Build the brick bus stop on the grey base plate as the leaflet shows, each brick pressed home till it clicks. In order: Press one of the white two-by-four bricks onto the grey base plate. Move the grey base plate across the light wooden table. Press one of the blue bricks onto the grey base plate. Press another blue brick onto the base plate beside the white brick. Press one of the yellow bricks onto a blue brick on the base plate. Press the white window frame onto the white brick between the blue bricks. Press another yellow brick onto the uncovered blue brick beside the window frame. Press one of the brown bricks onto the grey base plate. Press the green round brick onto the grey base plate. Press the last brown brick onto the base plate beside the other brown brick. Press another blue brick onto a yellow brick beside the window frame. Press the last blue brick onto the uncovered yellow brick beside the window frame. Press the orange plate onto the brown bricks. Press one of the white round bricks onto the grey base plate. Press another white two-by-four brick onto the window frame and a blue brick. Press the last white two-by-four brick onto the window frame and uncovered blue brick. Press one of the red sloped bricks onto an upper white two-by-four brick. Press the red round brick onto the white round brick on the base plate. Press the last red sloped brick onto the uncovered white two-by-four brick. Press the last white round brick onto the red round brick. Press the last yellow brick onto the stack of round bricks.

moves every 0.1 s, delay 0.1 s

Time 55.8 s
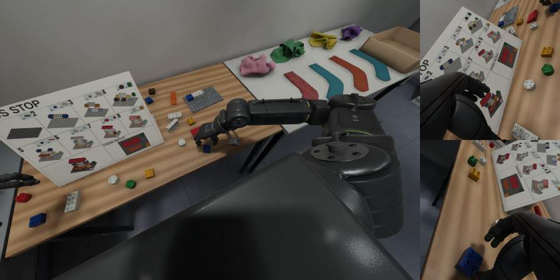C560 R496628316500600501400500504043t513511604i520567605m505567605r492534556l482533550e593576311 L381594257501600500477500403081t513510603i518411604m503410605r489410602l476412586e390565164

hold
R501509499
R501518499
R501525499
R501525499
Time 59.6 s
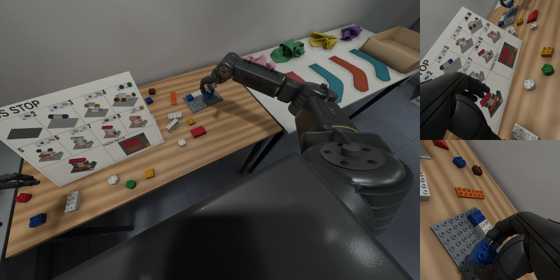C560 R495622384500600498428501569026t513520604i520559605m506559605r492535547l482535543e574577323 L382594257500600500477500403081t513510603i518411604m503410605r489410602l476412586e390565164

R494512559502519499500
R495523548502517500500
R497529531501513499500
R499529517501509500500
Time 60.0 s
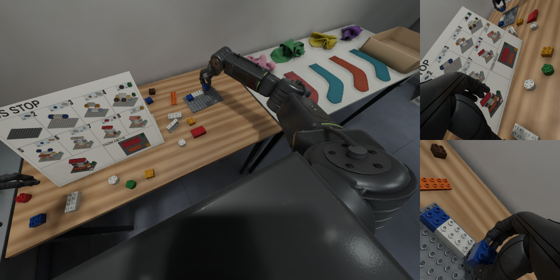C560 R493626402500600499443501582026t513520604i520559605m506559605r492536547l482535543e558578328 L382594256500600500477500403081t513510603i518411604m503410605r489410602l476412586e390565164

R500521506
R500512501502503500500
hold
hold
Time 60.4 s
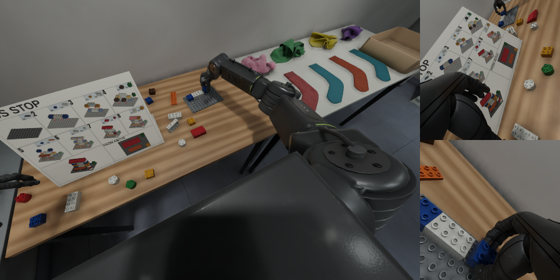C560 R493632405500600499448500585026t513520604i520559605m506559605r492536547l482535543e552580328 L382594256500600500477500403081t513510603i518411604m503410605r489410602l476412586e391566164

hold
hold
R499502499
R498504498500499500500
R497504498
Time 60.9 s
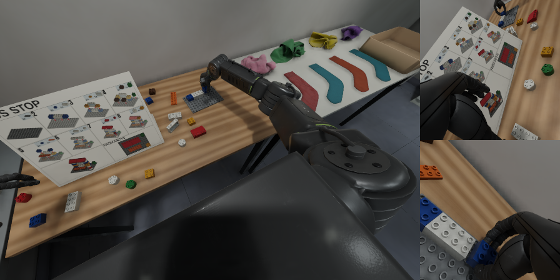C560 R493632405500600500448500586026t513520604i520559605m506559605r492536547l482535543e552580328 L382594256501600500477500403081t513510603i518411604m503410605r489410602l476412586e390566164

R498503498
R499502499
R500502499
R501502499
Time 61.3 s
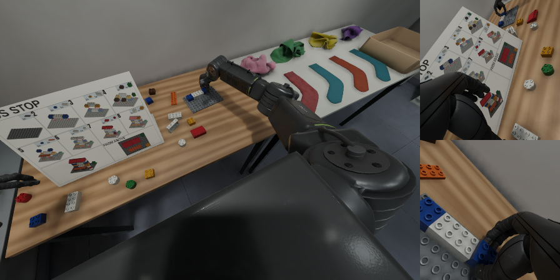C560 R492634405500600500448500585026t513520604i520559605m506559605r492536547l482535543e551581328 L382594256500600500477500403081t513510603i518411604m503410605r489410602l476412586e390566164

R501502499
R501503499
R501504499
hold
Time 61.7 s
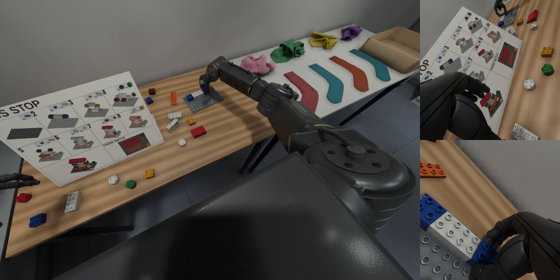C560 R492635405500600500448500585026t513520604i520559605m506559605r492536547l482535543e551581327 L382594256500600500477500403081t513510603i518411604m503410605r489410602l476412586e390566164

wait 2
R501501499t501512497i499494498m500494498
R501500499t501500500i500500501m500499500
R501499499t500499500i500501500m500501500
Rt500499500i500501500m500502500
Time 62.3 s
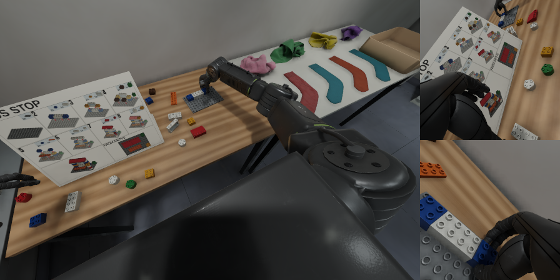C560 R492635405500600500448500585027t513519604i520559605m506559605r492536547l482535543e551581328 L382594257501600500477500403081t513510603i518411604m503410605r489410602l476412586e390565164

R501494499t500499500i500502500m500502500
R501488499t500498500i500503500m500503500
R501484500t500495500i500505500m500505500r500500502l500500502
R501484500t500496500i500503500m500503500r500499503l500499503
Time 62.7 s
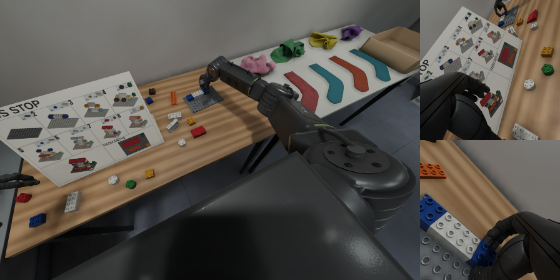C560 R492634405500600500448500585032t513517604i520562606m506562605r492536547l482535543e552581327 L382594256500600500477500403081t513510603i518411604m503410605r489410602l476412586e390565164

R500488500r500498506l501498505
Rr500499503l500499503
R501496499l500500503
Rr500500502l500500502
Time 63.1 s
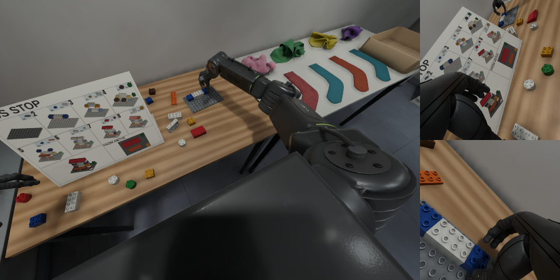C560 R492630405500600500448500585039t513513604i520565606m506565605r492534552l482533547e552580328 L382594256500600500477500403081t513510603i518411604m503410605r489410602l476412586e390566164

hold
Rl500500501
Rt500503500i500496500m500497500r500500502l501500501
Rt500505500i500494500m500495500
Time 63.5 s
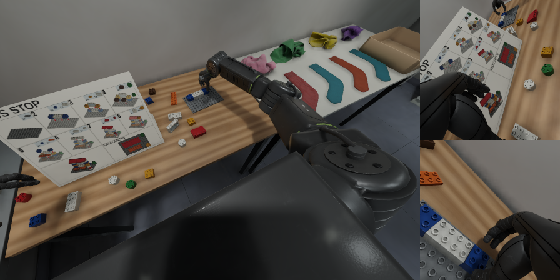C560 R492629405500600500448500585039t513513604i520565606m506565605r492534554l482533549e552580328 L382594256500600500477500403081t513510603i518411604m503410605r489410602l476412586e390566164

Ri500494500
Rt500504500i500494500m500495500
Rt500504500i500494500m500495500
Rt500504500i500493500m500495500
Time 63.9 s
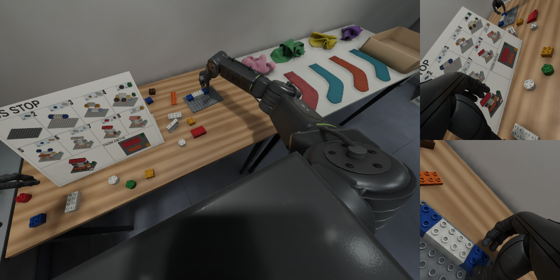C560 R492629405500600500448500585027t513518604i520557606m506559605r492534555l483533550e552580328 L382594256500600500477500403081t513510603i518411604m503410605r489410602l476412586e390566164

Rt500504500i500493500m500495500
Rt500504500i500493499m500495500
Rt499504500m500495500
Rt499504500m500495500
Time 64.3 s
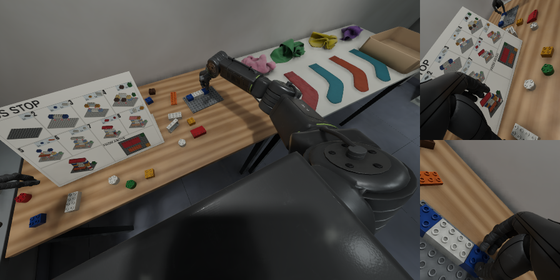C560 R492629405500600500448500585015t513523605i520548605m506552605r492534555l483533550e552580328 L382594256500600500477500403081t513510603i518411604m503410605r489410602l476412586e390566164

Rt500505500m500496500
Rt500505500
Rt500505500
Rt500504499i499499500m499498499
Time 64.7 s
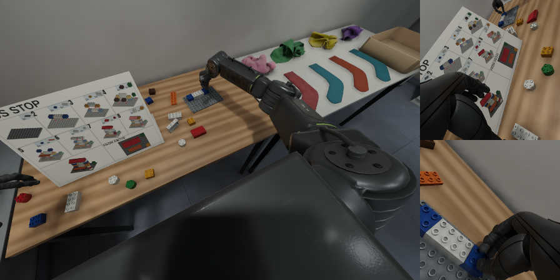C560 R492629405500600500448500585006t513529605i520547605m506548605r492534555l483533550e552580328 L382594256500600500477500403081t513510603i518411604m503410605r489410602l476412586e390566164

Rt501509497i499495499m499495498r500500499l500500499
Rt500502499i499500500m500499500r499500500l499500500
R501500499t500505498i500499499m500498499r500500499l500500499
R501501499t501508497i499497498m500497498r500500498l500500498
R501504499i499497499
